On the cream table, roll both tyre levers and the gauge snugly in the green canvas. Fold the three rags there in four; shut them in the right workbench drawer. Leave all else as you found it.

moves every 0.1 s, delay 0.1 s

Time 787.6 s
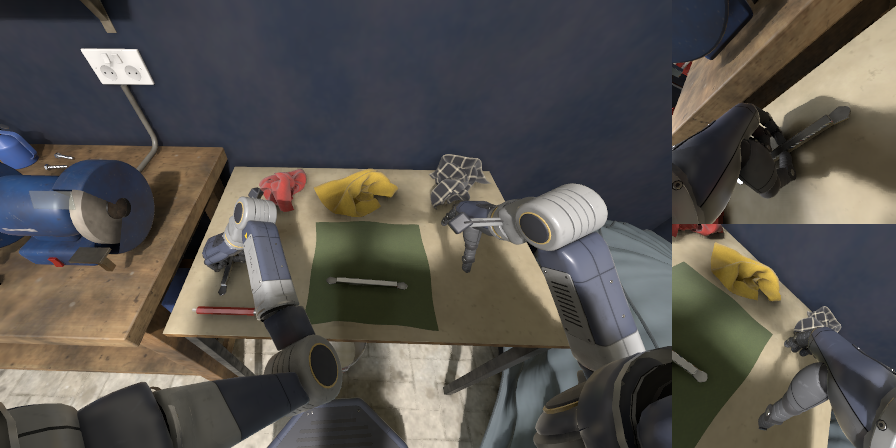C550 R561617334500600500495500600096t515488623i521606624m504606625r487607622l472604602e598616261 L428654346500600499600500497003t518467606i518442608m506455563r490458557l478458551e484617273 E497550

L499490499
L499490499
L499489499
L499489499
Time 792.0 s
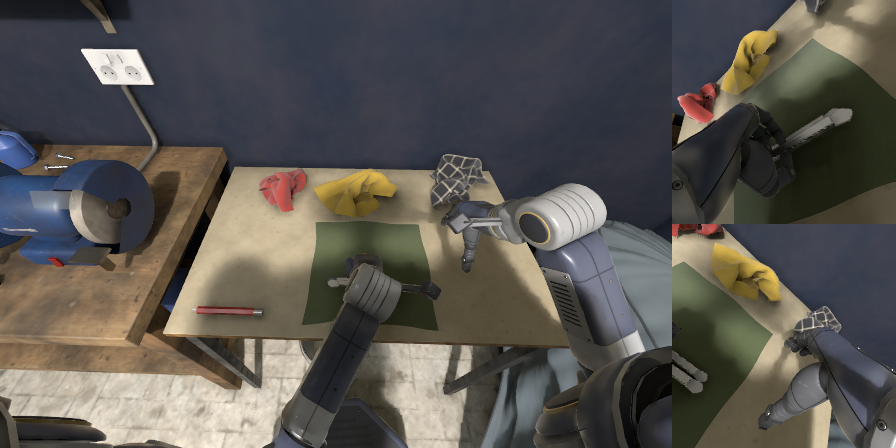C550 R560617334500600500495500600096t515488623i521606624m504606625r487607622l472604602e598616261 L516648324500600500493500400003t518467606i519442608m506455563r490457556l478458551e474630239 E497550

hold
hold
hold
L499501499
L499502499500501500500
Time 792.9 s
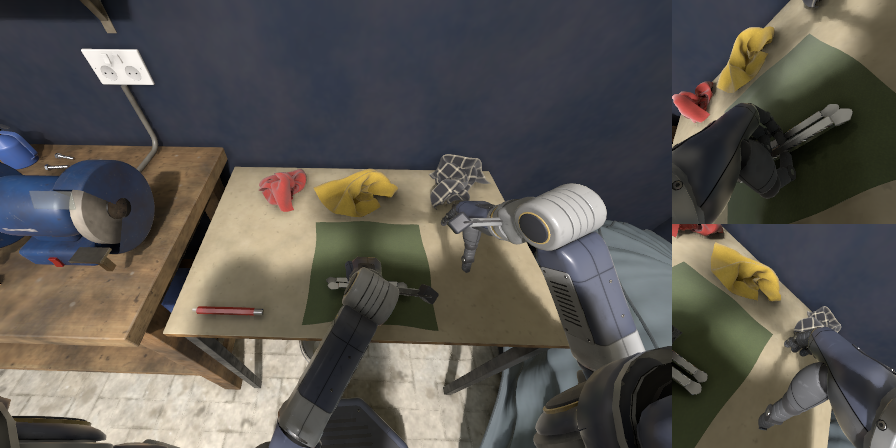C550 R560617334500600500495500600096t515488623i521606624m504606625r487607622l472604602e598616261 L516651324500600500492500400003t518467606i519442608m506455563r490457556l478458551e472631239 E497550

hold
hold
hold
Lt500495498i501507496
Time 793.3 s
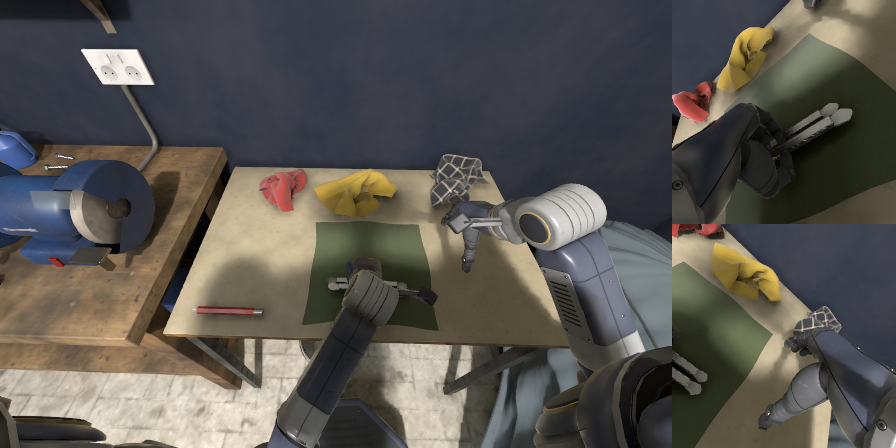C550 R560617334500600500495500600096t515488623i521606624m504606625r487607622l472604602e598616261 L516652324500600501492501400003t518467606i519442608m506455563r490457556l478458551e472631239 E497550

L499500499t500498499i500502499
Lt500501500i500499500
Lt500502500i500497500
L499500499t500504500i500497500
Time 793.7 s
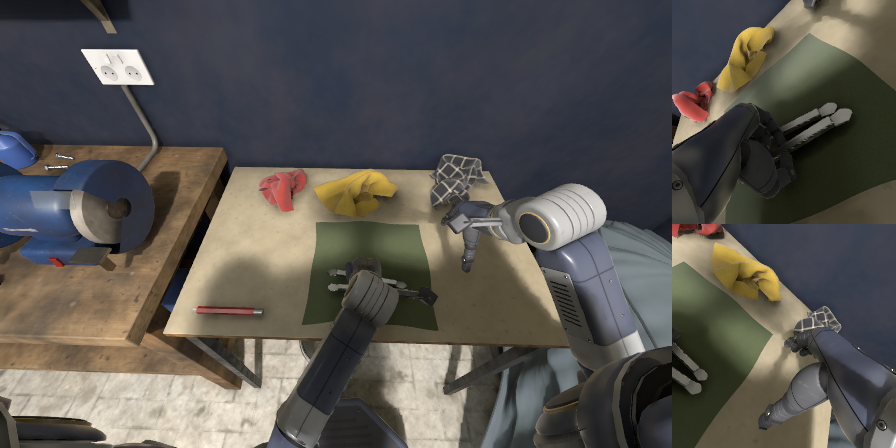C550 R560617334500600500495500600096t515488623i521606624m504606625r487607622l472604602e598616261 L516652324500600501492501400006t518468607i519440608m506455563r490457556l478458551e471632239 E497550

Lt500502500i499495500m500501503r500501502l500501502
Lm500500506r500502504l500501503
Lm500500506r500502507l501503504
Lm500500506l501501505
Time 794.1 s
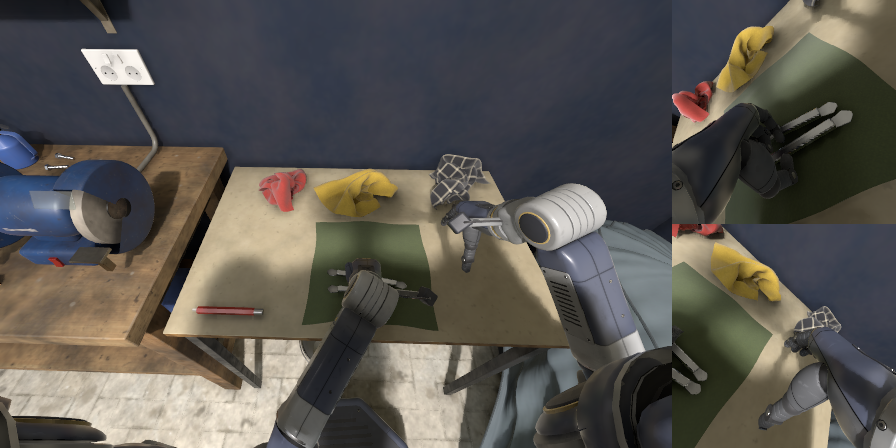C550 R560617334500600500495500600096t515488623i521606624m504606625r487607622l472604602e598616261 L516652324500600500492500400009t518470607i518436608m506456568r490459560l478460554e471632239 E497550

Lm500500505
Lm500501504r500500502l500500503
L499499498m500500503r500500502
Ll500500502
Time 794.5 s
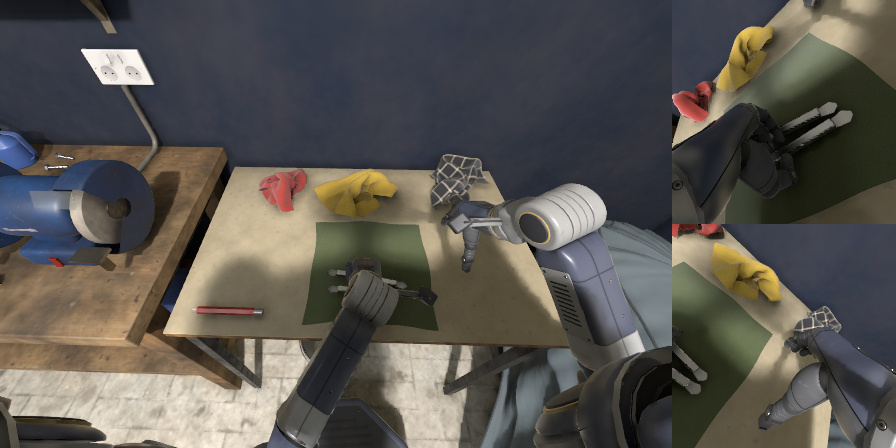C550 R560617334500600500495500600096t515488623i521606624m504606625r487607622l472604602e598616261 L516652324500600500492500400009t518470607i518436608m506457574r490459565l478461558e471632239 E497550

L499495498
L499490499r500501501
L499488499l501500501
L499488499
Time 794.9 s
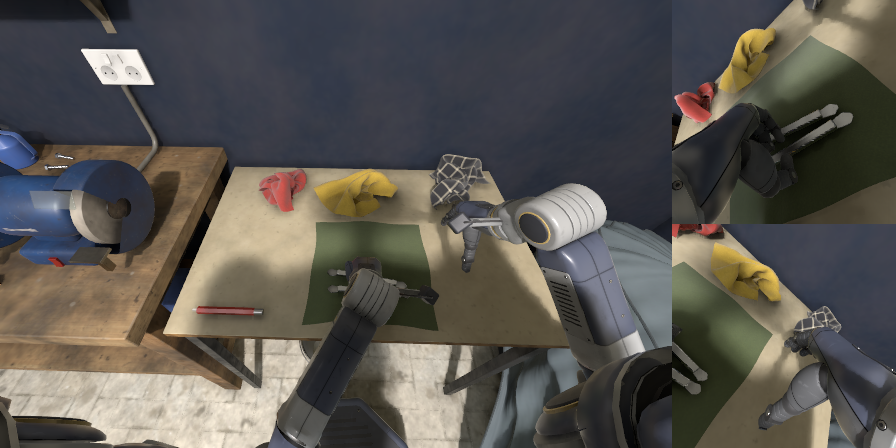C550 R560617334500600500495500600096t515488623i521606624m504606625r487607622l472604602e598616261 L516648324500600500492501400009t518470607i518436608m507456574r490460566l478461559e473631239 E497550

L500488499
L500488499
L499493499
hold
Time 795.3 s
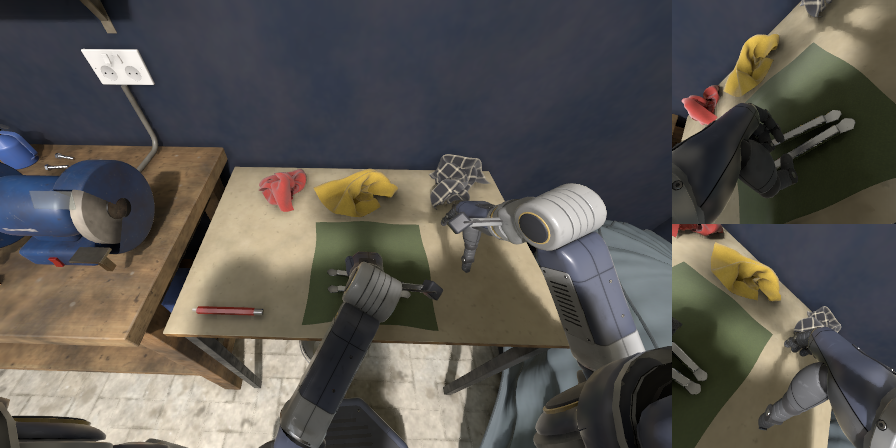C550 R560617334500600500495500600096t515488623i521606624m504606625r487607622l472604602e598616261 L516644324500600500492500400009t518470607i518436608m507456574r490460566l479461560e475630239 E497550

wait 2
L499499500
L497498501
L494498503
L491497506501499501500
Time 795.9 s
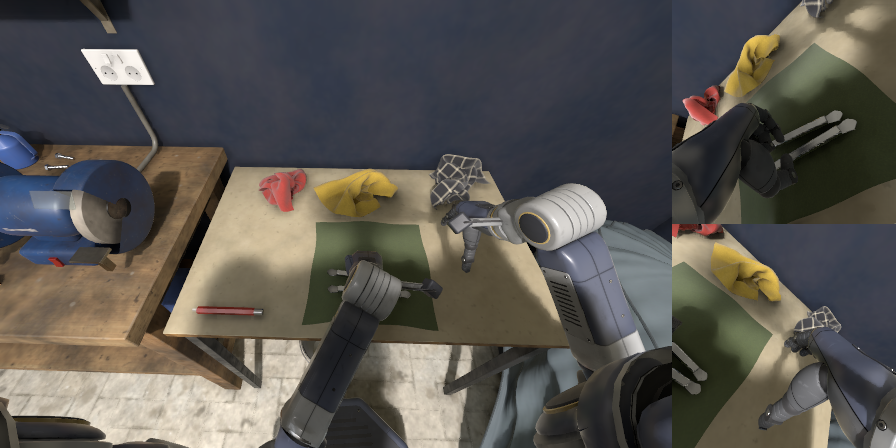C550 R560617334500600500495500600096t515488623i521606624m504606625r487607622l472604602e598616261 L515644324500600500492500400009t518470607i518436608m507456574r490460566l479461560e475630240 E497550

L489497508e497502507
L487496509e494503510
L483495511501499501500e493503510
L480495512502499501500e493503510
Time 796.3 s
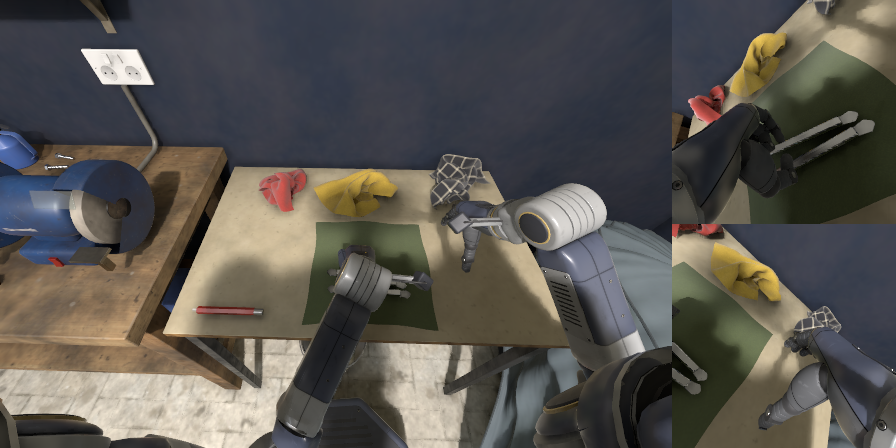C550 R560617334500600500495500600096t515488623i521606624m504606625r487607622l472604602e598616261 L509642329499600502493502400009t518470607i518436608m507456574r490460566l479461560e473631244 E497550

L477495512502499501500e492504510
L475494513502499501500e490504511
L472495513502498502500e488503512
L470496512501498502500e487503512
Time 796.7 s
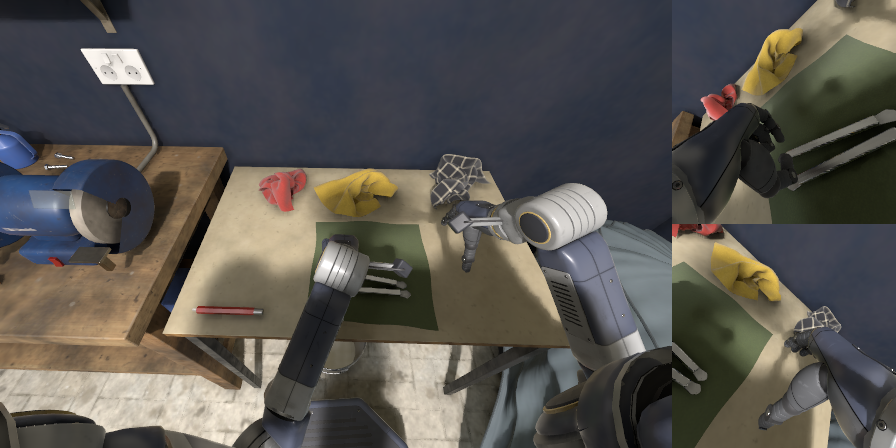C550 R560617334500600500495500600096t515488623i521606624m504606625r487607622l472604602e598616261 L498640335496600504495504400009t518470607i518436608m507456574r490460566l479461560e469632248 E497550

L468495511501499502500e486504511
L466496509501499503500e485504510
L465497507500500503500e483504508
L464498505500500503500e482503507
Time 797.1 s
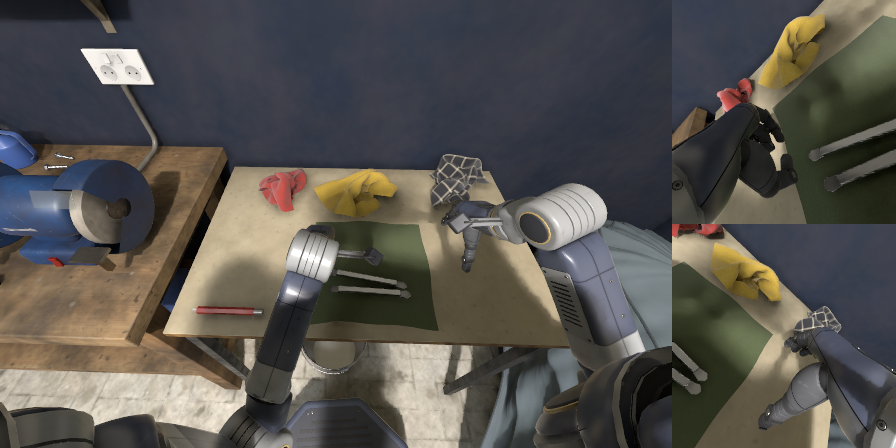C550 R560617334500600500495500600096t515488623i521606624m504606625r487607622l472604602e598616261 L486639340493600505496505400009t518470607i518436608m507456574r490460566l479461560e462634253 E497550

L463498503500499503500e481504505
L463500500499499503500e481504503
L463501497499500503500e481503501
L464502494498501503500e481503498
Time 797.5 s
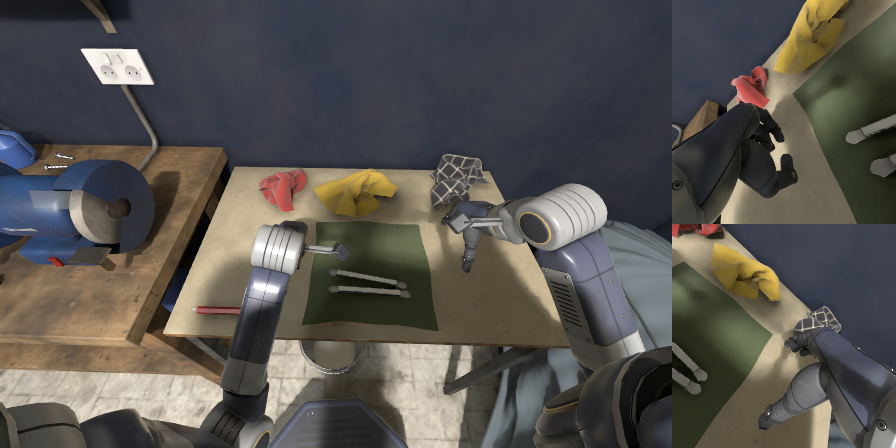C550 R561617334500600500495500600096t515488623i521606624m504606625r487607622l472604602e598616261 L470638341488599504497504400009t518470607i518436608m507456574r490460566l479461560e454636254 E497550

L466502492498501503500e482503496
L467503490497501502500e484502494
L469504487497501502500e485502492
L471504485497501501500e487502490
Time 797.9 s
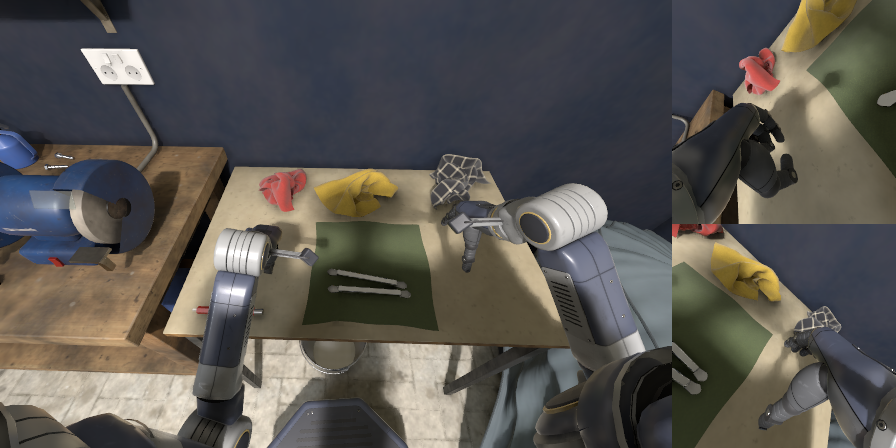C550 R561617334500600500495500600096t515488623i521606624m504606625r487607622l472604602e598616261 L455640337485599501495500400009t518470607i518436608m507456574r490460566l479461560e447637251 E497550

L474504483496501501500e489502490
L477504482496501500500e491501489
L479505481497501499500e493501487
L482504482497501499500e496501486
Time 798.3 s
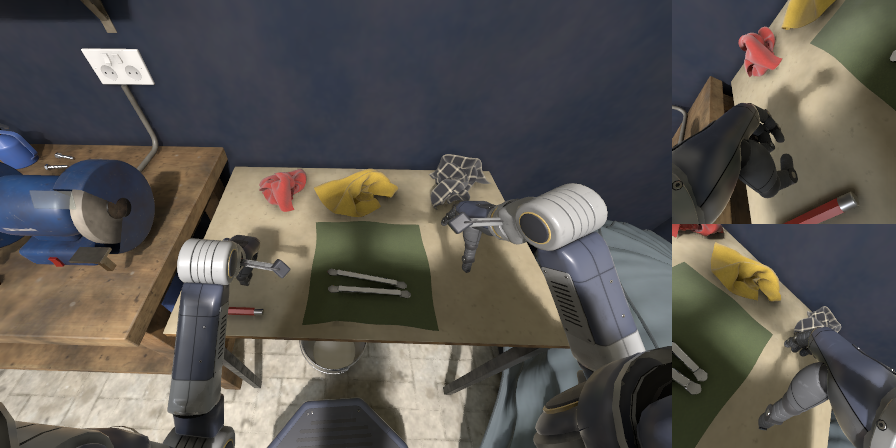C550 R561617334500600500495500600096t515488623i521606624m504606625r487607622l472604602e598616261 L443642329484599495493494400009t518470607i518436608m507456574r490460566l479461560e442637245 E497550

L484503482498501499500e498500486
L486503482499500498500
L488502483499499497500
L491501485
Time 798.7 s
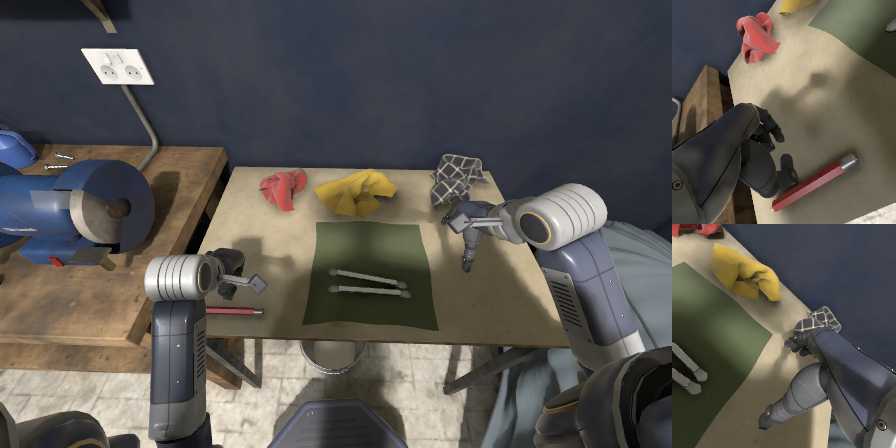C550 R561617334500600500495500600096t515488623i521606624m504606625r487607622l472604602e598616261 L438643322487599493492492401009t518470607i518436608m507456574r490460566l479461560e443637239 E497550

L492500486500499498500
L494499488501499497500
L495498489501498496500e509499492
L497497490501498496500e512499493
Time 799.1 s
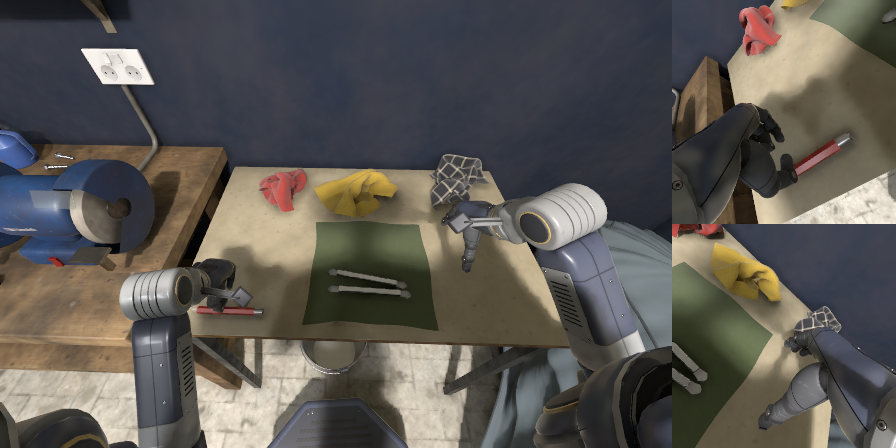C550 R561617334500600500495500600096t515488623i521606624m504606625r487607622l472604602e598616261 L435643317491599494493493400009t518470607i518436608m507456574r490460566l479461560e445637234 E497550

L497496491502498496500e513499494
L498496493502499497500e511499495
L499497494502499498500e508499496
L499497495502499498500e508499497
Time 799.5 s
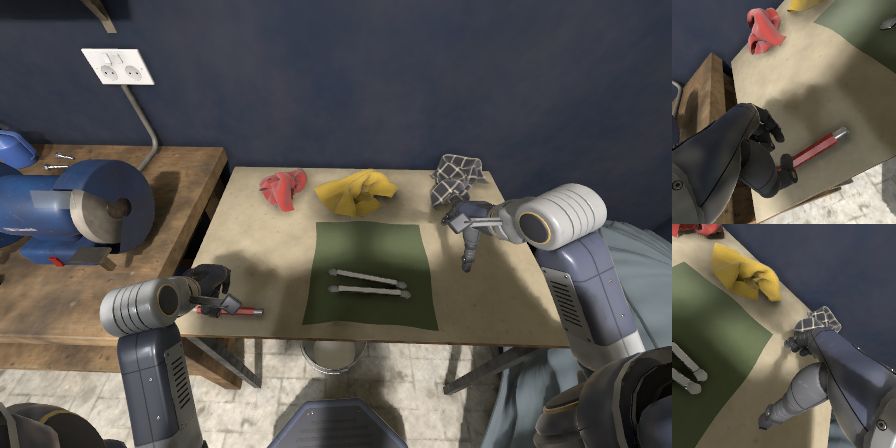C550 R561617334500600500495500600096t515488623i521606624m504606625r487607622l472604602e598616261 L435642314496600496495496400009t518470607i518436608m507456574r490460566l479461560e450636232 E497550

L499496496502499497500e507499498
L499496496502499498500e506499499
L500497497501499499500e506499499
L500498498501499499500e504499500
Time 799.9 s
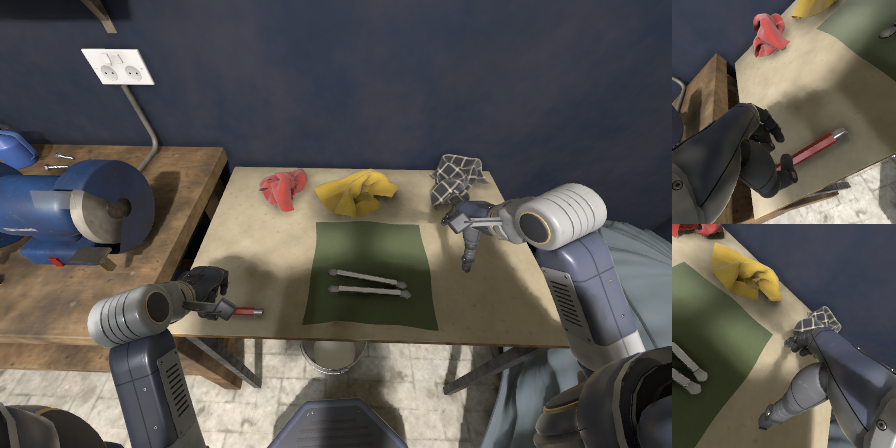C550 R561617334500600500495500600096t515488623i521606624m504606625r487607622l472604602e598616261 L435641313499600499496499400009t518470607i518436608m507456574r490460566l479461560e453636231 E497550

L499498499
L499499499501500499500
hold
hold
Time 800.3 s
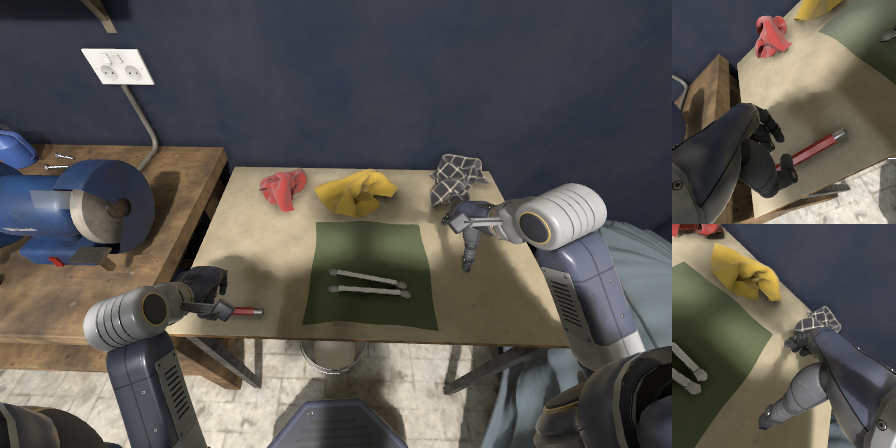C550 R561617334500600500495500600096t515488623i521606624m504606625r487607622l472604602e598616261 L435640313500600500497500400009t518470607i518436608m507456574r490460566l479461560e454636231 E497550

hold
R485505498500501500500t500508501i500492501m500492500r500492500l500494503 L500502499t499507501i499494500
R470511496500502500500t500512501i500488501m500488500r500488500l500491505 L500505499
R463513496500502500500t500512501i500488501m500488500r500488500 L499506499
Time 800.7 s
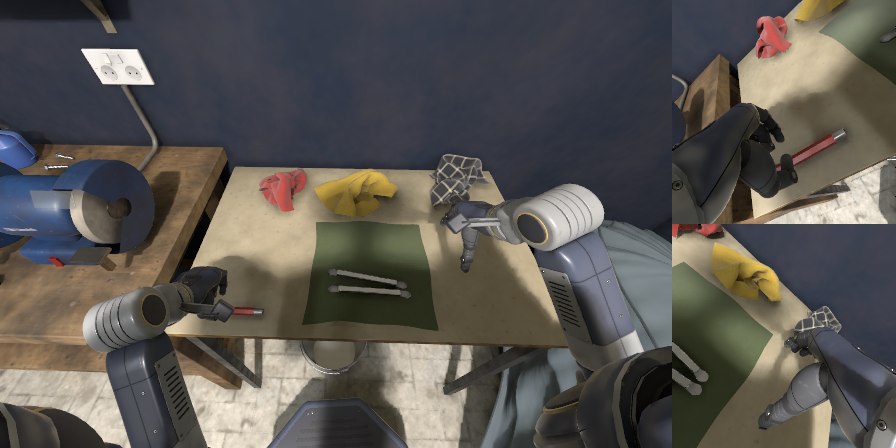C550 R556619334499600500496500600094t515492624i521600625m504602625r488602622l472601604e595618263 L435641313500600500497500400014t517473607i517433608m506456574r490460566l479461560e455635230 E497550

R463512496500502500500t500505500i500496500m500495500r500495500l501494503 L498506499t500502499
R464512496500502500500m500499500r500496500e488504515 L499506499
R465513496501503500500t500507501i500497500m500499500r500498500 L500506499
R465513496501503500500t500502500i500498500m500497500 L500506499
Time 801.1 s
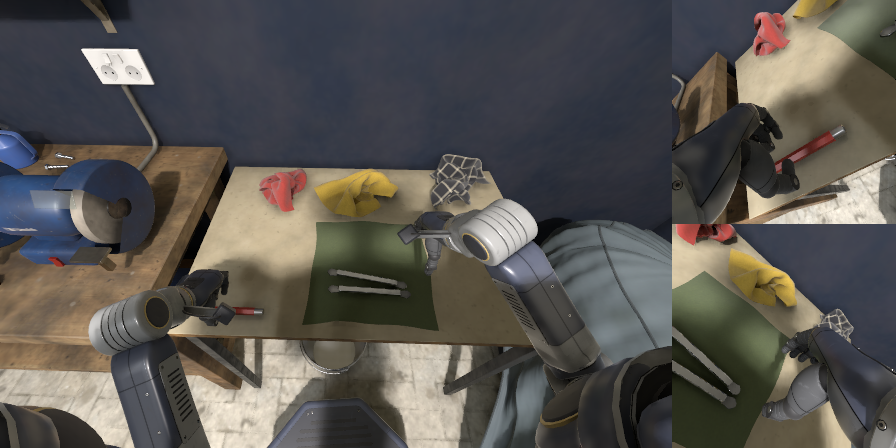C550 R541624333500600500500500600078t515500624i521593626m504594625r488593622l473594608e590620269 L435644313500600500497500400019t517477607i517430608m506456574r490460566l479461560e458635228 E497550

R464513496500502500500t500506500i500498500m500498500 L499506499
R464513496500502499500t500498500m500498500 L499506499
R465513496500502499500t500498500e483501519 L499505499
R465513496500502500500e482501518 L500505499
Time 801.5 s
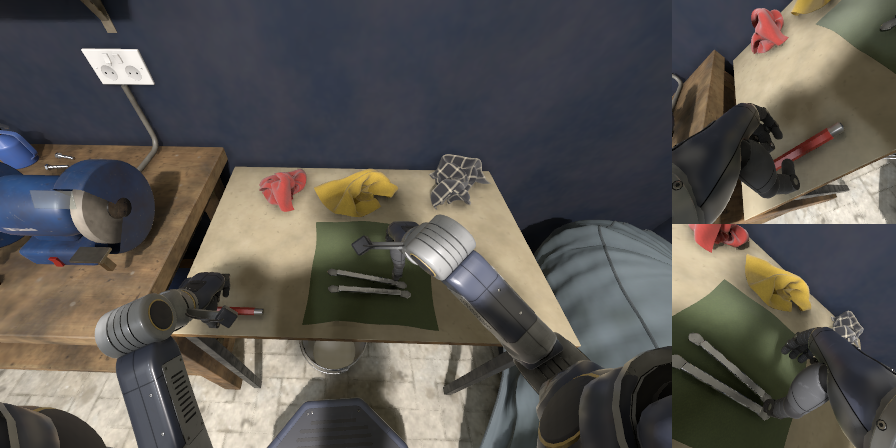C550 R525630332500600500504500600072t515504625i521591626m504592625r488592622l473593608e582622277 L435646313500600500497500400019t517477606i517430608m506456574r490460566l479461560e460634227 E497550

R465512496500503500500e479502517 L500506499
R465512496e477502516 L500506499
R467512496500502501500e479501514 L499505499500499500500
R480512497 L500505499
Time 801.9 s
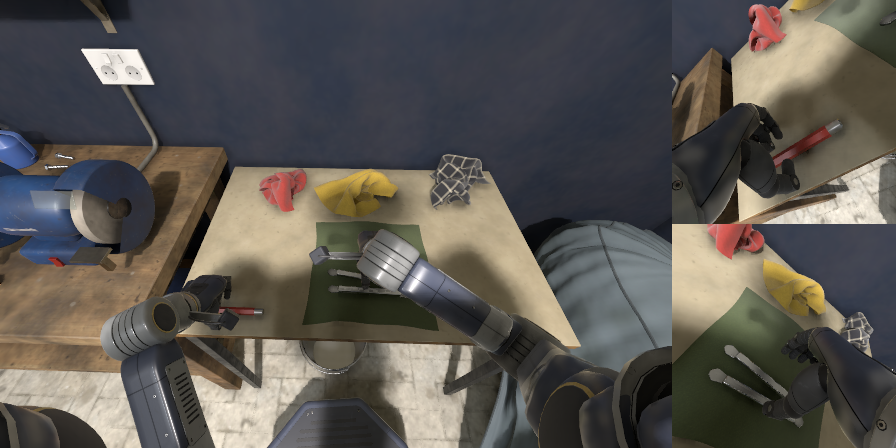C550 R510636331501600500507500600074t515502625i521591626m504591625r488592622l473593608e572623284 L435649313500600500497500400019t517477606i517430608m506456574r490460566l479461560e462633226 E497550

R494510499 L500505499
R500509499 L500505499
R501510499 L501505499
R500510499 L500506499
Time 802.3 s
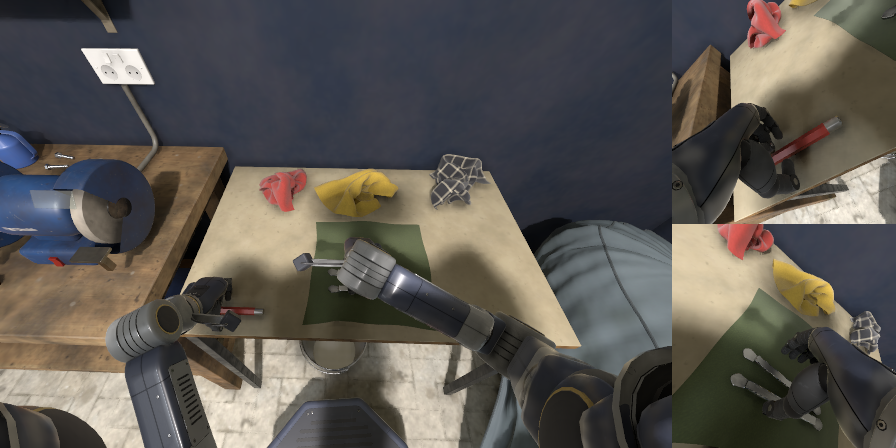C550 R506641330500600500508500600074t515502625i521591626m504591625r488592622l473593608e572624282 L434651313500600500498500400019t517477606i517430608m506456574r490460566l479461560e463633225 E497550

R500510499 L500506499
R500510499 L500505499
R500509499 L500504499
L500503499
